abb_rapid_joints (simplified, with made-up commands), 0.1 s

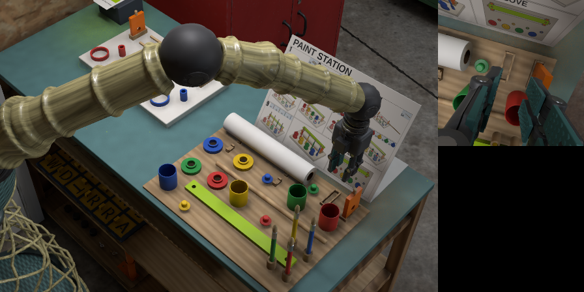R joints 131 34 -5 73 -20 -56 -22, 797 -641 150, -3 3 -100, 7 -100 -3, 32. Torso joints 618. Base. Camera -153 -1259 1407, 44 51 -73, 76 -65 0
MoveAbsJ [130.8,33.8,-5.5,73.0,-19.7,-55.8,-21.9], v10, fine, tool0;
g_MoveTo 32.5;
Set_torso [618.0];
Set_base [0.0,0.0,0.0];

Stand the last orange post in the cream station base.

MoveAbsJ [130.7,32.9,-10.2,70.2,-14.9,-55.1,-28.0], v300, fine, tool0;
